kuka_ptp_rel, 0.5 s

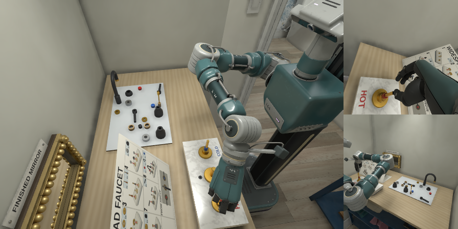R joints 106 -5 -91 92 82 -57 41, 400 307 166, 1 1 -100, 44 90 1, 19, tips 15 31 124, 24 64 126, 7 65 125, -10 40 66, -21 39 59. Torso joints 579. Base. Camera 566 456 717, -7 -67 -74, -99 12 -2

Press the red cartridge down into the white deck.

PTP_REL {A1 -0.08, A2 0.00, A3 -0.08, A4 0.09, A5 -0.15, A6 0.05, A7 0.12}
GRIP(21.3)
